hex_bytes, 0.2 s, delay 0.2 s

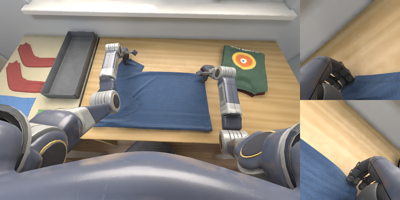R 335 675 463, 0 100 2, 5 -2 100, 41, tips 15 21 124, 21 75 125, 4 78 125, -13 75 122, -27 77 109. L -164 676 607, 0 100 1, -5 1 -100, 41, tips 15 -21 123, 21 -75 125, 4 -78 125, -13 -76 122, -27 -77 110. Base. Head 3 66. Camera 691, 0 91 41, 100 0 0

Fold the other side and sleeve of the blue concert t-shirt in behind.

800800800800800800C8A7F87D280F8008008008007F28018007D08007FF7CF8007FC802801800800800C837F783E81880080080080080D8018008308007FF830800800800800800800
